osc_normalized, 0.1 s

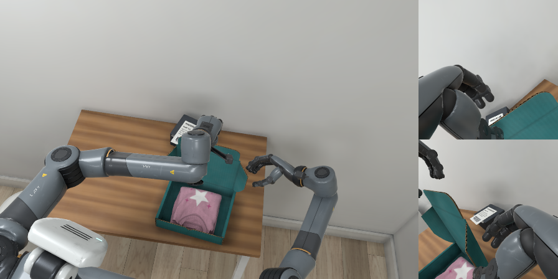R 608 -299 199, -36 73 -57, 90 45 0, 41, tips 17 18 124, 26 76 125, 6 76 125, -15 76 121. L 622 -147 314, 25 0 -97, -97 1 -25, 41, tips 17 -18 124, 26 -76 124, 6 -76 124, -15 -76 121. Base. Camera -112 -246 1323, 58 9 -81, 25 -97 8

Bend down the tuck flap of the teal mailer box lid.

[0.000, 0.000, 0.000, 0.000, 0.000, 0.000, 0.14, 0.000, 0.000, 0.000, 0.000, 0.000, 0.000, 0.000, 0.000, 0.000, 0.000, 0.000, 0.000, 0.000, 0.000, 0.000, 0.000, 0.000, 0.000, 0.16, 0.000, -0.013, 0.000, 0.001, 0.007, 0.000, 0.000, 0.010, 0.000, -0.001, 0.010, 0.000, 0.000, 0.000, 0.000]
